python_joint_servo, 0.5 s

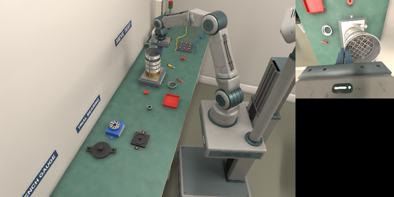R joints 57 26 15 91 -7 64 -114, 426 -381 1017, 0 -1 -100, 96 -28 0, 3. Torso joints 482. Base. Camera 430 909 1927, 4 -70 -71, -100 -5 -1
arm.servo_j([0.993, 0.449, 0.258, 1.587, -0.128, 1.117, -1.992])
arm.gripper.move(0.003)
torso.move(0.482)
base.move(0.000, 0.000, 0.000)

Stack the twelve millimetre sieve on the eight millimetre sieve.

arm.servo_j([0.992, 0.460, 0.256, 1.605, -0.130, 1.086, -1.990])
arm.gripper.move(0.000)
